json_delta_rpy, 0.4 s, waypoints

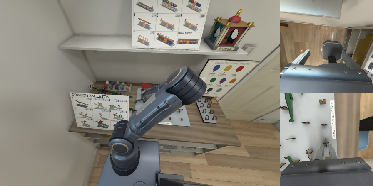R -85 -442 83, -17 0 -99, 1 100 0, 16. L 409 176 323, 0 0 -100, 0 -100 0, 110. Base. Head -86 49. Camera -24 -78 761, 5 -65 -76, -100 -7 0

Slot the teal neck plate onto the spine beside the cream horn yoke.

{"right": {"position": {"x": 0.4, "y": -1.2, "z": -29.8}, "rotation": {"roll": -0.3, "pitch": 0.6, "yaw": -0.2}}, "left": {"position": {"x": 0.0, "y": -0.2, "z": 0.1}}, "base": {"forward": -0.1, "left": 0.0, "turn_left": 0.0}, "head": {"pan": 0.1, "tilt": 0.0}}
